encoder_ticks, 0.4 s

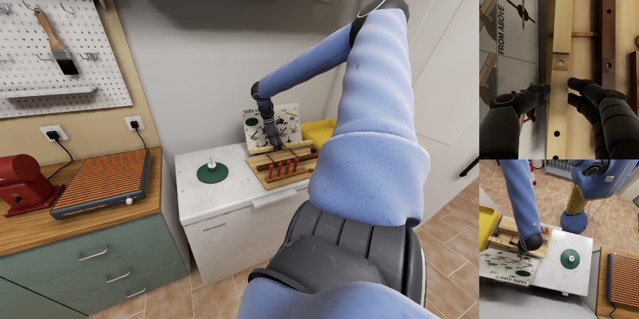R joints -18 123 -11 99 -69 13 -44, 513 -858 82, -17 -28 -94, -85 53 0, 24, tips 0 -24 176, 15 23 178, -15 22 178. Torso joints 606. Base. Head -49 35. Camera 112 -75 589, 54 -61 -58, -75 -66 0
1842,3443,1918,3174,1266,2194,1550,24,0,-24,176,15,23,178,-15,22,178,606,0,0,2048,1495,2447

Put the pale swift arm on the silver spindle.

1840,3483,1961,3198,1239,2227,1579,9,0,2,165,15,2,170,-15,1,170,606,0,0,2048,1496,2447
